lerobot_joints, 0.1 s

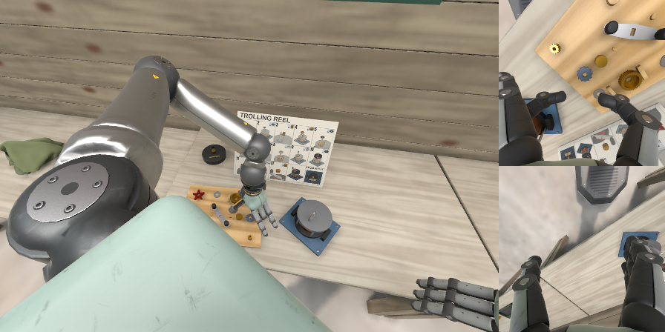R joints -25 140 33 144 -51 22 87, 351 -236 1182, 0 0 -100, 0 100 0, 126, tips 0 -75 145, 23 74 147, 0 74 147, -23 74 147. L joints 89 54 -123 124 -61 -18 55, 364 260 936, -1 0 -100, 18 98 0, 44, tips 0 32 129, 23 -100 131, 0 -30 130, -23 -100 131. Torso joints 887. Base. Head 41 51. Camera 112 51 1608, 47 41 -78, 66 -75 0
{"right_j1.pos": -25.4, "right_j2.pos": 139.7, "right_j3.pos": 32.7, "right_j4.pos": 143.8, "right_j5.pos": -51.1, "right_j6.pos": 21.6, "right_j7.pos": 87.0, "right_grip.pos": 100, "right_thumb_x.pos": 0.0, "right_thumb_y.pos": -75.3, "right_thumb_z.pos": 145.1, "right_index_x.pos": 23.0, "right_index_y.pos": 73.6, "right_index_z.pos": 146.7, "right_middle_x.pos": 0.0, "right_middle_y.pos": 73.6, "right_middle_z.pos": 146.7, "right_ring_x.pos": -23.0, "right_ring_y.pos": 73.6, "right_ring_z.pos": 146.7, "left_j1.pos": 89.1, "left_j2.pos": 53.7, "left_j3.pos": -123.0, "left_j4.pos": 124.2, "left_j5.pos": -61.4, "left_j6.pos": -18.5, "left_j7.pos": 55.5, "left_grip.pos": 35, "left_thumb_x.pos": 0.0, "left_thumb_y.pos": 32.4, "left_thumb_z.pos": 128.9, "left_index_x.pos": 23.0, "left_index_y.pos": -100.2, "left_index_z.pos": 131.4, "left_middle_x.pos": 0.0, "left_middle_y.pos": -29.7, "left_middle_z.pos": 130.5, "left_ring_x.pos": -23.0, "left_ring_y.pos": -100.2, "left_ring_z.pos": 131.4, "t1.pos": 887.0, "forward.pos": 0.0, "left.pos": 0.0, "turn_left.pos": 0.0, "pan.pos": 41.3, "tilt.pos": 51.1}

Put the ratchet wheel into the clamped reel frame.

{"right_j1.pos": -25.4, "right_j2.pos": 139.6, "right_j3.pos": 32.6, "right_j4.pos": 143.8, "right_j5.pos": -51.1, "right_j6.pos": 21.6, "right_j7.pos": 86.9, "right_grip.pos": 100, "right_thumb_x.pos": 0.0, "right_thumb_y.pos": -75.3, "right_thumb_z.pos": 145.1, "right_index_x.pos": 23.0, "right_index_y.pos": 73.6, "right_index_z.pos": 146.8, "right_middle_x.pos": 0.0, "right_middle_y.pos": 73.6, "right_middle_z.pos": 146.8, "right_ring_x.pos": -23.0, "right_ring_y.pos": 73.6, "right_ring_z.pos": 146.8, "left_j1.pos": 87.1, "left_j2.pos": 54.6, "left_j3.pos": -123.4, "left_j4.pos": 124.8, "left_j5.pos": -59.9, "left_j6.pos": -21.4, "left_j7.pos": 57.4, "left_grip.pos": 36, "left_thumb_x.pos": 0.0, "left_thumb_y.pos": 32.6, "left_thumb_z.pos": 129.3, "left_index_x.pos": 23.0, "left_index_y.pos": -102.6, "left_index_z.pos": 128.8, "left_middle_x.pos": 0.0, "left_middle_y.pos": -30.4, "left_middle_z.pos": 130.6, "left_ring_x.pos": -23.0, "left_ring_y.pos": -102.6, "left_ring_z.pos": 128.8, "t1.pos": 887.0, "forward.pos": 0.1, "left.pos": -0.1, "turn_left.pos": 0.0, "pan.pos": 41.3, "tilt.pos": 51.1}
